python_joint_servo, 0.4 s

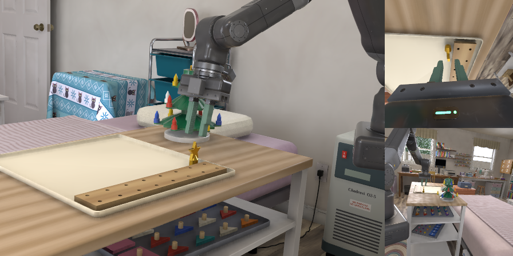R joints -49 53 65 8 49 -29, 520 458 889, 7 24 -97, -96 28 0, 26. Torso joints 447. Base. Camera 192 1570 1158, 28 -93 -22, -95 -30 6
arm.servo_j([-0.857, 0.931, 1.136, 0.132, 0.857, -0.507])
arm.gripper.move(0.026)
torso.move(0.447)
base.move(0.000, 0.000, 0.000)

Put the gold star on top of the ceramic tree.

arm.servo_j([-0.856, 0.958, 1.143, 0.136, 0.823, -0.516])
